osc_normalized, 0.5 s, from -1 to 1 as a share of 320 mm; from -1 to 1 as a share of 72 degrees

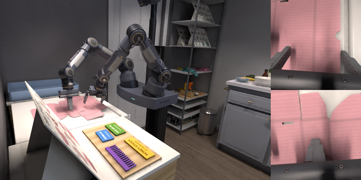R 590 -55 867, 3 26 -96, 100 -4 1, 0. L 436 -55 884, 10 -47 -88, -98 9 -16, 110. Base. Camera 906 921 1271, -63 -73 -27, -77 64 5

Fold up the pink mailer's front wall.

[0.000, 0.000, 0.000, 0.000, 0.000, 0.000, 1.00, -0.025, -0.005, 0.051, 0.083, -0.250, 0.011, -1.00, 0.000, 0.000, 0.000]
